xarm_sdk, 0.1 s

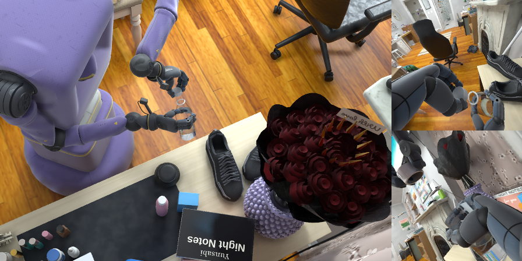R 566 -6 901, 64 76 -9, 73 -57 38, 34, tips 17 19 104, 26 69 106, 7 69 106. L 513 12 1015, 29 -22 -93, -40 -91 9, 23, tips 17 -18 106, 26 -56 106, 7 -56 106. Camera 701 -665 2337, -6 39 -92, 95 32 8
right.set_servo_cartesian([566.3, -5.7, 900.7, 103.6, -67.1, 127.5])
right.set_gripper_position(353)
right.move_thumb(17.3, 19.0, 104.5)
right.move_index(26.3, 68.9, 105.6)
right.move_middle(7.2, 68.9, 105.6)
left.set_servo_cartesian([513.1, 12.3, 1014.8, 174.6, -20.6, -21.7])
left.set_gripper_position(232)
left.move_thumb(17.1, -17.8, 105.7)
left.move_index(26.3, -55.9, 106.5)
left.move_middle(7.2, -55.9, 106.5)

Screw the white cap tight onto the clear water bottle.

right.set_servo_cartesian([566.0, -5.9, 900.9, 104.0, -67.1, 127.2])
right.set_gripper_position(202)
right.move_thumb(18.5, 41.9, 97.9)
right.move_index(26.3, 50.3, 101.1)
right.move_middle(7.2, 60.3, 104.1)
left.set_servo_cartesian([514.2, 11.3, 1012.6, 174.1, -20.6, -20.8])
left.set_gripper_position(79)
left.move_thumb(20.1, -48.5, 95.6)
left.move_index(26.3, -36.0, 97.3)
left.move_middle(7.2, -44.6, 102.3)
